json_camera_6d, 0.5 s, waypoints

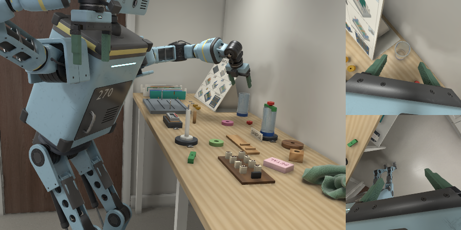R -213 -150 970, -5 97 24, -42 20 -89, 110. L 351 -160 1887, 30 72 62, 77 20 -60, 84. Base. Camera 461, 5 -97 -24
{"right": {"position": [-0.213, -0.150, 0.970], "rotation": [0.907, 0.146, -0.395, -0.418, 0.197, -0.887], "gripper": 0.110}, "left": {"position": [0.351, -0.160, 1.887], "rotation": [0.560, -0.662, 0.498, 0.772, 0.198, -0.604], "gripper": 0.084}, "base": [0.000, 0.000, 0.000]}

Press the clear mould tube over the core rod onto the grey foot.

{"right": {"position": [-0.213, -0.150, 0.970], "rotation": [0.906, 0.150, -0.395, -0.419, 0.198, -0.886], "gripper": 0.110}, "left": {"position": [0.362, -0.145, 1.909], "rotation": [0.545, -0.673, 0.499, 0.781, 0.192, -0.594], "gripper": 0.084}, "base": [0.000, 0.000, 0.000]}
